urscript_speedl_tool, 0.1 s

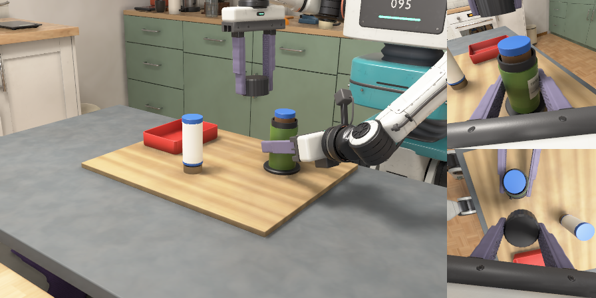R 70 253 1057, 4 100 -6, -85 0 -52, 59. L 125 366 1012, -51 31 80, 85 0 53, 57. Base. Camera 431, 0 35 94, 100 -1 0

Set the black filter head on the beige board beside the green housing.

speedl(in_tool([-0.107, 0.024, 0.162, -0.09, -0.10, 0.35]), a=5) # right
rq_move(157) # right
speedl(in_tool([0.000, 0.000, 0.000, 0.00, 0.00, 0.00]), a=5) # left
rq_move(161) # left
set_base([0.000, 0.000, 0.00])
